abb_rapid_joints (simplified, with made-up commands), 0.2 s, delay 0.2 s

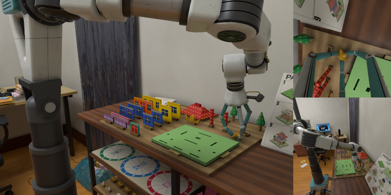R joints 77 55 -102 76 -98 53 41, 618 -346 35, 24 2 -97, -94 27 -22, 31, tips 0 -22 199, 19 11 199, -19 11 199. Torso joints 462. Base. Camera -210 -776 432, 62 74 -26, 76 -65 -4
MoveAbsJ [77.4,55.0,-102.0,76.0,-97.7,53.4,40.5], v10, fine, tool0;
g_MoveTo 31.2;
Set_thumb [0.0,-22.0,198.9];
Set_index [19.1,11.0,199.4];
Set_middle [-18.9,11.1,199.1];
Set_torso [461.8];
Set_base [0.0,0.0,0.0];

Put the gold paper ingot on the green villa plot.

MoveAbsJ [80.2,60.7,-98.8,82.2,-95.5,55.1,52.1], v200, fine, tool0;
g_MoveTo 16.1;
Set_thumb [0.0,-18.4,198.0];
Set_index [13.3,8.2,197.3];
Set_middle [-13.5,8.1,197.4];
